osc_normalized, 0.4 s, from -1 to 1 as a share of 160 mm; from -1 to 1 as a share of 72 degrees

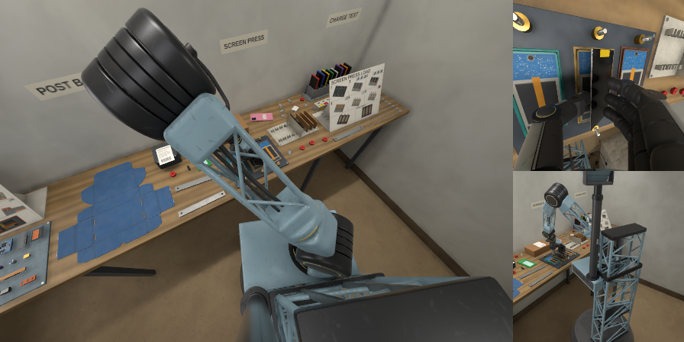R 571 141 58, 16 -39 -91, 31 -85 42, 22, tips 0 -24 176, 30 21 178, 0 21 178, -30 21 178. Base. Camera 8 194 805, 52 -7 -85, -14 -99 0

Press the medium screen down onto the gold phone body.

[-0.001, -0.003, -0.021, 0.000, 0.000, 0.000, 0.57, 0.000, -0.011, 0.000, 0.000, 0.013, 0.000, 0.000, 0.011, -0.002, 0.000, 0.011, 0.000, 0.000, 0.000, 0.000]
